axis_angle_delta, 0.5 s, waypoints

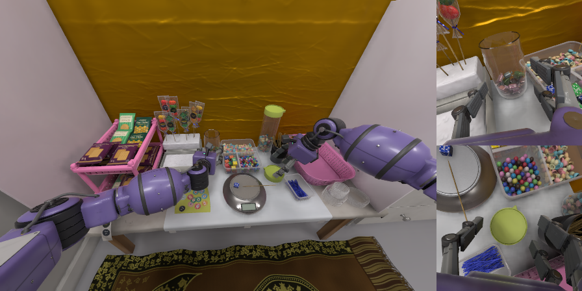R 732 -301 490, 21 34 -91, 87 -50 1, 99. L 848 -1 494, 92 -18 -34, -19 -98 0, 89. Camera 307 -5 973, 77 -5 -64, -6 -100 0

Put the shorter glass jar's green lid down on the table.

right position: -3.0 -1.9 6.7; rotation: 0.71 -0.45 -0.54 13.7
left position: -6.5 0.9 4.7; rotation: -0.22 -0.93 0.28 0.1
